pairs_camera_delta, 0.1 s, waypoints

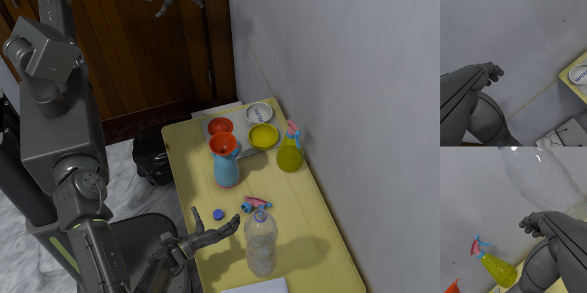R -11 181 1324, 27 -80 54, 95 16 -25, 81, tips 13 -25 95, 18 101 97, 3 102 98, -10 102 95, -24 99 77. L -127 -428 1516, 8 58 81, -96 26 -9, 81, tips 13 31 89, 18 -110 90, 3 -111 91, -11 -111 87, -26 -105 71. Base. Camera 2083, -8 -58 -81

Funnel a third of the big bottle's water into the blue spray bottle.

R: position x=+25 y=+99 z=+1 rotation rx=+4.6 ry=+14.3 rz=+13.5 thumb thumb_x=+0 thumb_y=+3 thumb_z=+2 index index_x=+0 index_y=+0 index_z=-1 middle middle_x=+0 middle_y=+0 middle_z=-1 ring ring_x=+0 ring_y=+0 ring_z=-1 little little_x=+0 little_y=+0 little_z=+1 | L: position x=+0 y=-1 z=+0 rotation rx=+0.0 ry=+0.0 rz=+0.0 thumb thumb_x=+0 thumb_y=+0 thumb_z=+0 index index_x=+0 index_y=-1 index_z=+0 middle middle_x=+0 middle_y=+0 middle_z=+0 ring ring_x=+0 ring_y=+0 ring_z=+0 little little_x=+0 little_y=+0 little_z=-1 | base forward=+0 left=+0 turn_left=+0.0
